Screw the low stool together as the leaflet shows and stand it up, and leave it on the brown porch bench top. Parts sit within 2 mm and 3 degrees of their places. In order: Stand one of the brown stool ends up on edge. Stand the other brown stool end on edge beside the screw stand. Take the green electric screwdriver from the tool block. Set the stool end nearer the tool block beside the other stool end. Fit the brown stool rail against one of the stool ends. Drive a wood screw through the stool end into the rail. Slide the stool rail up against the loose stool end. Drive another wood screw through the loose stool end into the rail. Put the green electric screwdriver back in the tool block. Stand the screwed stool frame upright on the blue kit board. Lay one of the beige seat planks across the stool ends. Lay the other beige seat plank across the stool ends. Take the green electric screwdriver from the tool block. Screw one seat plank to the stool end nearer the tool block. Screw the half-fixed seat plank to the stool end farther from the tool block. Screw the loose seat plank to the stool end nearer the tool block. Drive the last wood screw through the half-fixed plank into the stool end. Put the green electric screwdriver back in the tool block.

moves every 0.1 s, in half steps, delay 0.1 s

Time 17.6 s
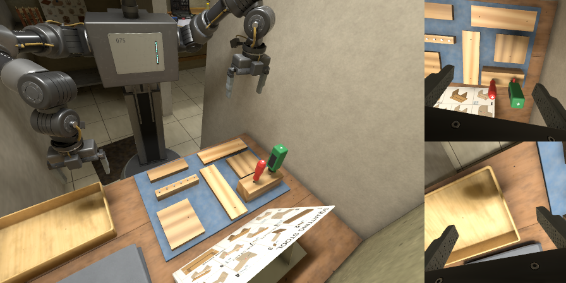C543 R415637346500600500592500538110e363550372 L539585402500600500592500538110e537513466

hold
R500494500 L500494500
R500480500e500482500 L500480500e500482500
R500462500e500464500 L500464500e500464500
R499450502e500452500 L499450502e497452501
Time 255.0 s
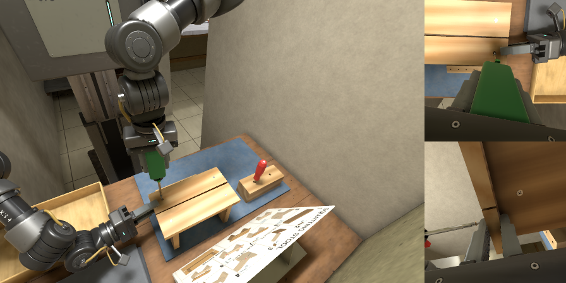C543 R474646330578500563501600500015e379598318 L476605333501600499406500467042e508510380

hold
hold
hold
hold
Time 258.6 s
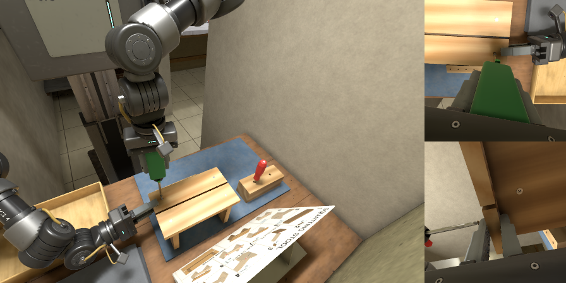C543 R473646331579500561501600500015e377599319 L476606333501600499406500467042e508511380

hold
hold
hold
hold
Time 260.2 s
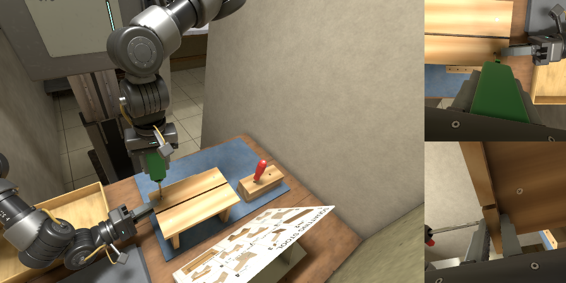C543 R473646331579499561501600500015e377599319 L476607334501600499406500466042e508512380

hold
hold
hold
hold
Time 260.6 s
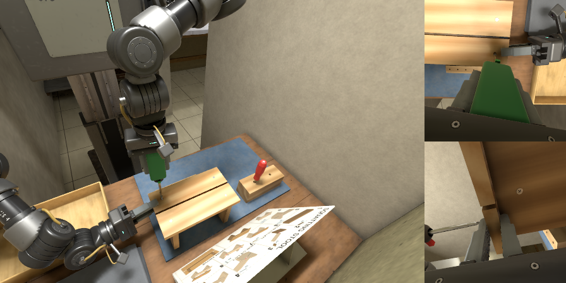C543 R473646331579499561501600500015e377599319 L476607334501600499406500467042e508512380

hold
hold
hold
hold
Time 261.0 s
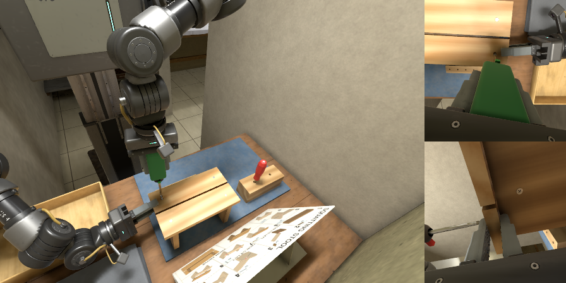C543 R473646331579500561501600500015e377599319 L476607334501600499406500466042e508512380

hold
L500512497
L500516497
L501520496
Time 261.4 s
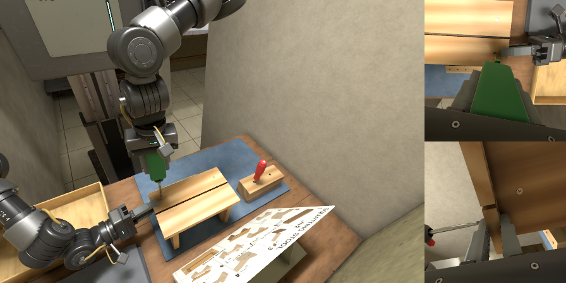C543 R473646331579500561501600500015e377599319 L476607333501600499406500466042e508512379

L503522497
R501506499 L503524497
L503524497
hold
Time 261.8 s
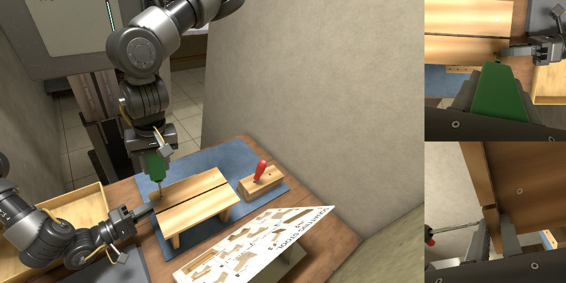C543 R473646331579499561501600500015e377599319 L476607333501600499406501466042e508512379

L503526497
hold
hold
L503526497
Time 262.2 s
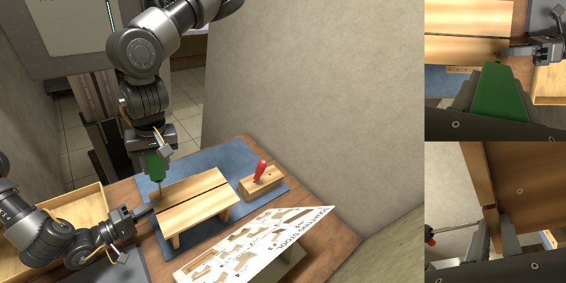C543 R473646331579499561501600500015e377599319 L476608334501600499406501466042e508512379

hold
L504526496
hold
L503526497
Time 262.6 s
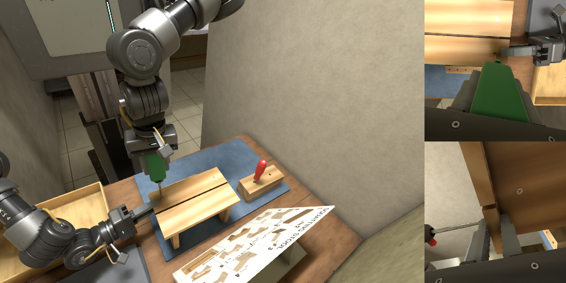C543 R473646331579499561501600500015e377599319 L476608333501600499406500466042e508513379

hold
hold
hold
hold
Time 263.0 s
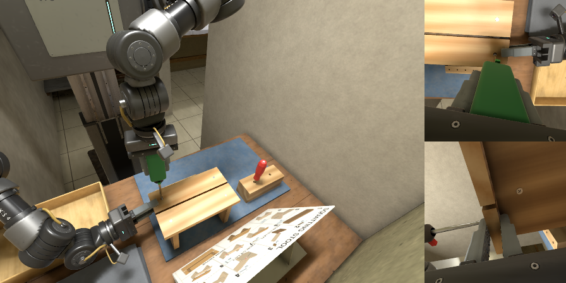C543 R473646331579499561501600500015e377599319 L476608334501600499406501466042e508513379

hold
hold
hold
L503526494
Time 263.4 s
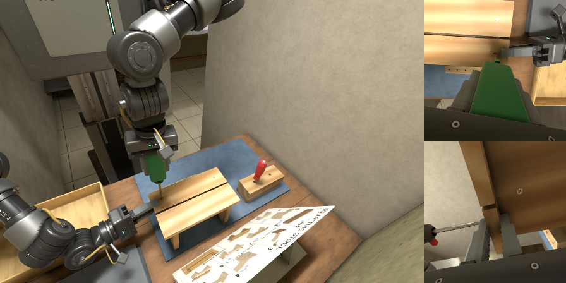C543 R473646331579499561501600500015e377599319 L476609334501600499406501466042e508513379

L503528494
hold
L503528497
hold
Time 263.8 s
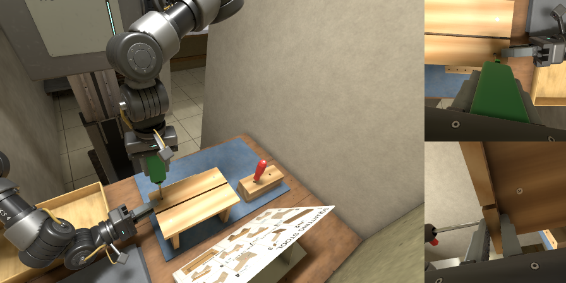C543 R473646331579499561501600500015e377599319 L476609333501600500406501466042e507514379

L504528496
L504528496
hold
L503528497
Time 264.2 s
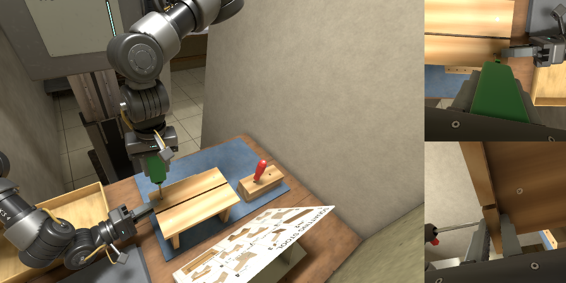C543 R473646331579499561501600500015e377599319 L476609333501600499406500466042e507514379

hold
L503528497
hold
L504528496
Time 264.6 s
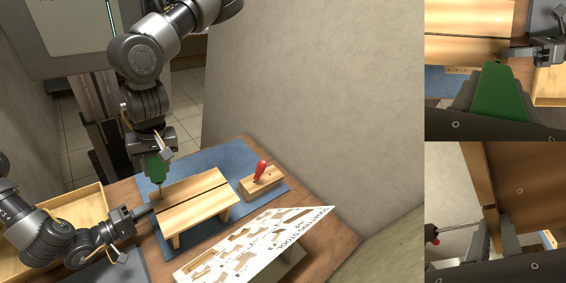C543 R473646331579499561501600500015e377599319 L476610333501600499406501466042e508514379

hold
hold
L501528496
hold
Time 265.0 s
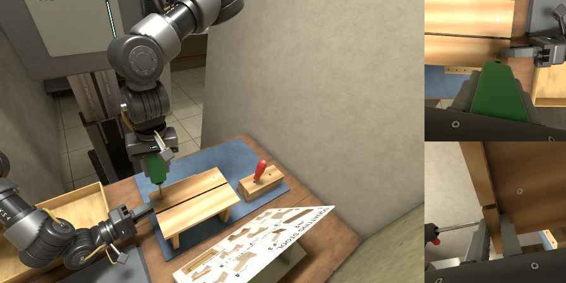C543 R473646331579499561501600500015e377599319 L476610333501600499406500466042e507514379

L503528497
hold
L504528496
hold
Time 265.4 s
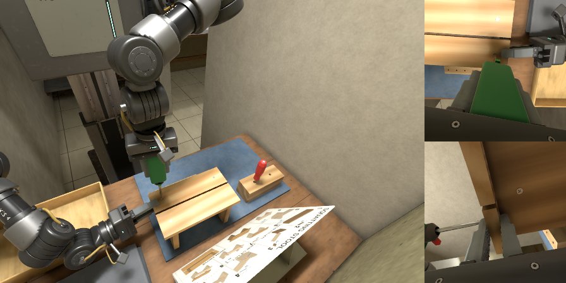C543 R473646331579499561501600500015e377599319 L476610333501600499406501465042e508514379

hold
R503506497 L501528496
hold
L503528497
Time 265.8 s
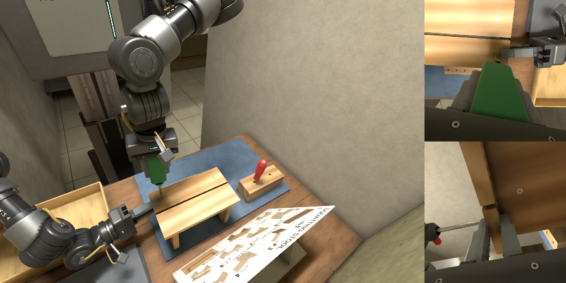C543 R473646331579499561501600500015e377599319 L476611333501600499406501465042e507515378

L504528496
hold
hold
hold
